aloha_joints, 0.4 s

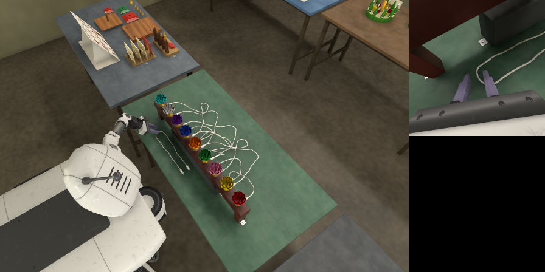R joints -97 90 126 50 14 60 100, 544 585 830, 66 -25 -70, -36 -93 0, 28. Torso joints 680. Base. Camera 213 -451 2248, 32 47 -82, 81 -58 -2
[-1.696, 1.563, 2.195, 0.874, 0.241, 1.052, 1.741, 0.26, 0.680, 0.000, 0.000, 0.000]

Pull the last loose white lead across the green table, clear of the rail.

[-1.666, 1.542, 2.191, 0.835, 0.248, 1.074, 1.756, 0.18, 0.680, 0.000, 0.000, 0.000]
